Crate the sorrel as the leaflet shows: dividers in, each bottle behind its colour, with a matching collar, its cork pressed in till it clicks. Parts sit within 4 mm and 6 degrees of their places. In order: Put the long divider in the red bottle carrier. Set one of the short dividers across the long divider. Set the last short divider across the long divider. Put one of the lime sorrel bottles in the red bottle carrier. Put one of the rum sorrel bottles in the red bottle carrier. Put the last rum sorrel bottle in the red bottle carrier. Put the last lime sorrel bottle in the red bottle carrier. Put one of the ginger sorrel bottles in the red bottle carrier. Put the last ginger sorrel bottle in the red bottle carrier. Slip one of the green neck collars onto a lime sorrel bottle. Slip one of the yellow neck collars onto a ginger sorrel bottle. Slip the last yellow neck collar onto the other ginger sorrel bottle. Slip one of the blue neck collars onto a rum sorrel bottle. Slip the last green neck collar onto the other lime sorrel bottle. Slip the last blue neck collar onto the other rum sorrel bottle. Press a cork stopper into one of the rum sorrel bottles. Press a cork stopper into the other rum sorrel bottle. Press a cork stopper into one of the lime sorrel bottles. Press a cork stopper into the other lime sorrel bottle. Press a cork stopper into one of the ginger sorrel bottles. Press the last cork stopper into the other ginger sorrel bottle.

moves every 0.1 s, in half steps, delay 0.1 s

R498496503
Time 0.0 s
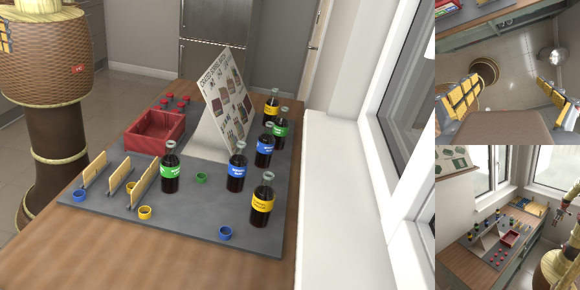C531 R352580469500600501453501412132e343437543

B502497503
B507490509
B515480518
B523471528
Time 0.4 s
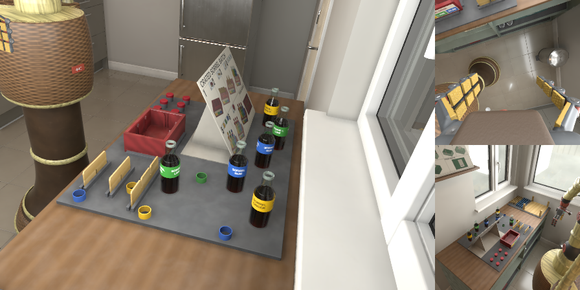C531 R354579467500600501454500411132e344437540

R503502492 B529463536
B534456542
B538452546
B540450548
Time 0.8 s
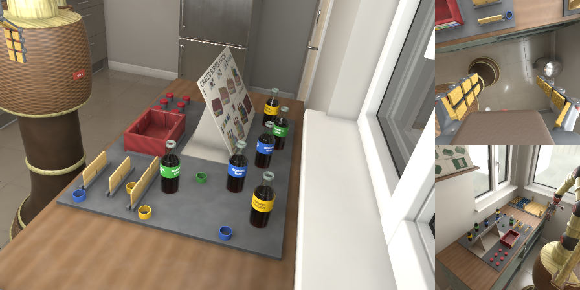C531 R377580446499600501466501406132e357437517

B541449548
B539451547
B536455543
B531461538
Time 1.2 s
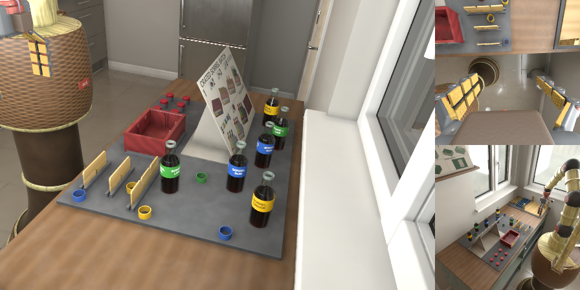C531 R400580429499600501478501402132e370437501

B525468531
B518477522
B510487512
hold
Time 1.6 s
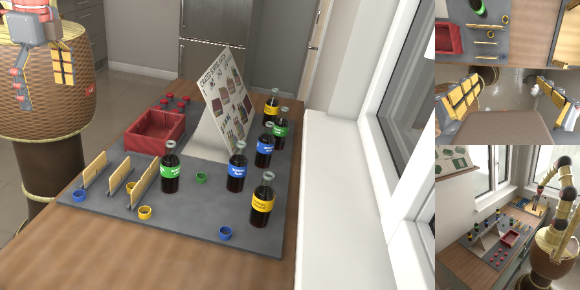C531 R417580421499600501486501401132e381436488

hold
hold
hold
hold
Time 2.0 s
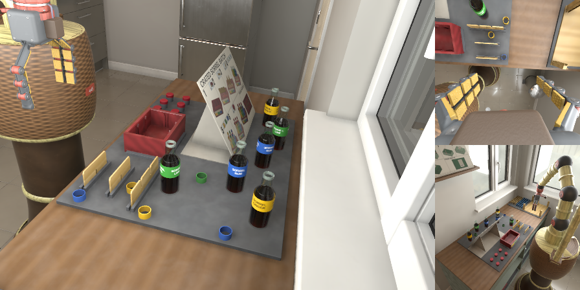C531 R416579421499600501487501401132e382436487

hold
hold
hold
R511482509500490500460
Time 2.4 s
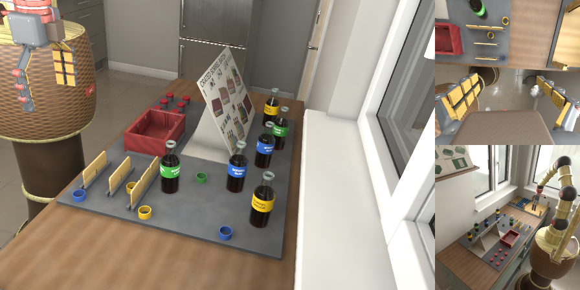C531 R417580420499600501487501401132e383437486

R530474512500478500460
R550486515498468499460
R556508519500462500500
R554528520500460500500
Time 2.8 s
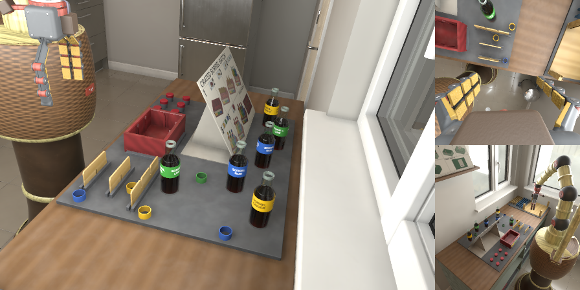C531 R426578423498600501508501400131e387437488

R549538517499462497500
R540540516499462497460
R535540515499462497460
R533542516498460499460
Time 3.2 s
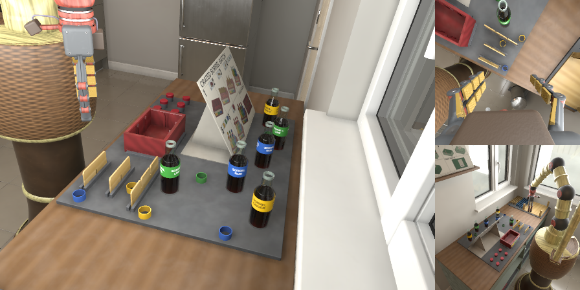C531 R436588426499600501537501407100e394442485

R534544514498460499460
R535542512499462497460
R533544511499462497460
R532544513498460499460
